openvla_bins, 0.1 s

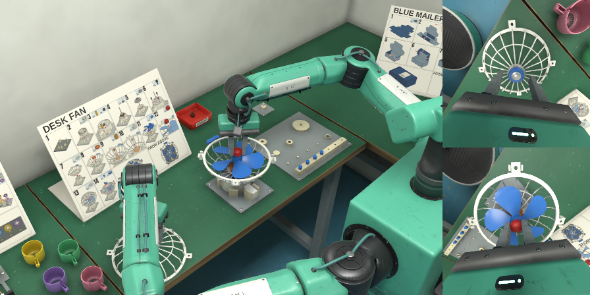R 47 8 1553, -1 76 65, -99 6 -9, 24. L -193 231 1391, -1 75 66, -95 -21 23, 58. Base. Camera 1168, 1 -76 -65

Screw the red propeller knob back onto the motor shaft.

128 128 128 129 163 159 0 128 128 128 128 128 128 134 128 128 128
